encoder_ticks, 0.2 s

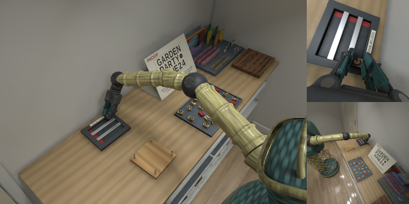R joints 97 18 44 45 -24 -62 -89, 1011 -168 59, 0 43 -90, 100 4 1, 31. Torso joints 697. Base. Camera 124 343 1149, 50 -50 -71, -70 -71 1
3152,2256,2551,2559,1777,1340,1035,31,697,0,0,2048

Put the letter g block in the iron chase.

3147,2255,2552,2556,1778,1342,1033,41,697,0,0,2048
